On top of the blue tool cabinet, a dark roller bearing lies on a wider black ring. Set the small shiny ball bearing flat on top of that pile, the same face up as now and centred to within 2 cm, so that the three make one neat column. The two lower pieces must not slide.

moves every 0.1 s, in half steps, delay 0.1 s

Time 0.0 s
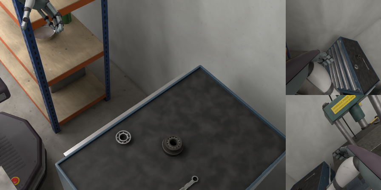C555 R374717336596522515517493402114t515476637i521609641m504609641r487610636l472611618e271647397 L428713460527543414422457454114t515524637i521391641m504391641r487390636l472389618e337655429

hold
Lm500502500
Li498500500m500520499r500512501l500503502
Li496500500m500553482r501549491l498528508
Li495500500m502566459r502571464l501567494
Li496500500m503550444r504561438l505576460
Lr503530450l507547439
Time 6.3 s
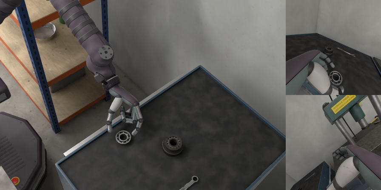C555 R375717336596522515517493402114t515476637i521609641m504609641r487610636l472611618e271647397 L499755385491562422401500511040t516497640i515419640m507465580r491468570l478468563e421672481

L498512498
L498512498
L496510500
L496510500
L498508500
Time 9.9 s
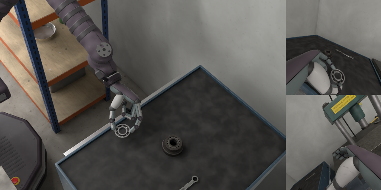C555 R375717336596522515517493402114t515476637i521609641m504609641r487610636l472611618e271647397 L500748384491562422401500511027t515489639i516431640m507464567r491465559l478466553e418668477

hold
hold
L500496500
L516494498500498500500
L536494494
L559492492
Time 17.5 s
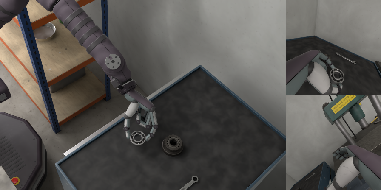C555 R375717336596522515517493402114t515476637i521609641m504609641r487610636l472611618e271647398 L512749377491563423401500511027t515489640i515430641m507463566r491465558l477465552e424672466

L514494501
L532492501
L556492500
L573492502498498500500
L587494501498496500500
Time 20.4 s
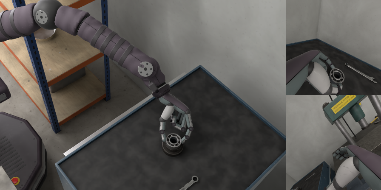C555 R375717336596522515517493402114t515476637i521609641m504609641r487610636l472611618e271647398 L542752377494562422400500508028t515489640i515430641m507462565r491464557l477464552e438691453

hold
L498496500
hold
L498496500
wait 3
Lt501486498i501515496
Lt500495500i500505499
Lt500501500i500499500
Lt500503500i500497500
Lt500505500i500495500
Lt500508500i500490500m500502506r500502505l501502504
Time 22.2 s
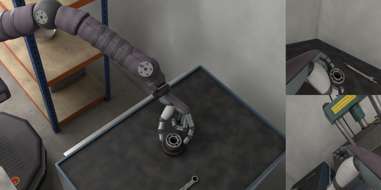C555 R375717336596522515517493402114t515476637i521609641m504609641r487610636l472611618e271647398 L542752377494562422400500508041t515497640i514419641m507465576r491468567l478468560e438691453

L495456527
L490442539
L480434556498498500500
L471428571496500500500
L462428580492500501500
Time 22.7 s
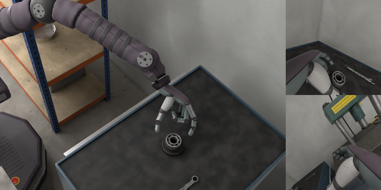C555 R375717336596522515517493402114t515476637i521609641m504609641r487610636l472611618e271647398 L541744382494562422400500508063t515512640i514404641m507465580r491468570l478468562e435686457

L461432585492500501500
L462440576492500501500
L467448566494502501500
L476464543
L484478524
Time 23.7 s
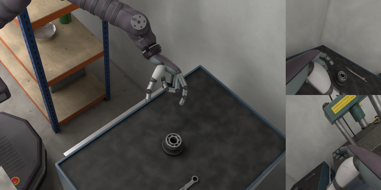C555 R375717336596522515517493402114t515476637i521609641m504609641r487610636l472611618e271647397 L533729400493558418400500508063t515512640i514404641m507465580r491468570l478468562e426675471

hold
hold
L498498500
hold
hold
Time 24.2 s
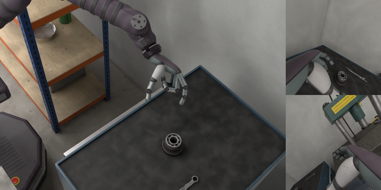C555 R375717336596522515517493402114t515476637i521609641m504609641r487610636l472611618e271647397 L533729400493558418400500508063t515512640i514404641m507465580r491468570l478468562e426675471

done
